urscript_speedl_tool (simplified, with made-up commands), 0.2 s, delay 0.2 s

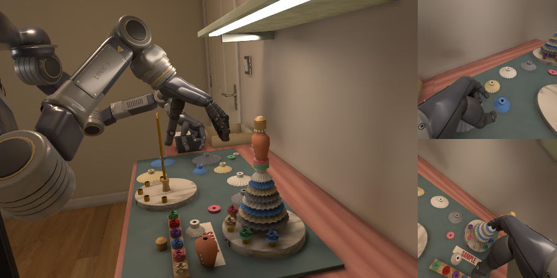R -40 165 612, 0 100 0, 98 0 19, 96, tips 15 -12 123, 21 106 124, 4 106 125, -13 107 122, -28 104 102. L -76 316 1030, -1 87 -50, -100 -1 1, 20, tips 15 -23 124, 15 -71 125, 7 -44 74, -10 -41 66, -21 -39 60. Base. Camera 1245, -2 27 96, 100 7 0

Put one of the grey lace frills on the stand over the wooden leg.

right: speedl(in_tool([0.002, 0.000, 0.000, 0.00, 0.00, 0.00]), a=5)
right: rq_move(0)
right: set_thumb([0.000, 0.000, 0.000])
right: set_index([0.000, 0.000, 0.000])
right: set_middle([0.000, 0.000, 0.000])
right: set_ring([0.000, 0.000, 0.000])
right: set_little([0.000, 0.000, 0.000])
left: speedl(in_tool([-0.167, -0.067, -0.079, -0.09, 0.02, 0.16]), a=5)
left: rq_move(204)
left: set_thumb([0.000, 0.000, 0.000])
left: set_index([0.000, 0.000, 0.000])
left: set_middle([0.000, 0.000, 0.000])
left: set_ring([0.000, 0.000, 0.000])
left: set_little([0.000, 0.000, 0.000])
set_base([0.000, 0.000, 0.00])
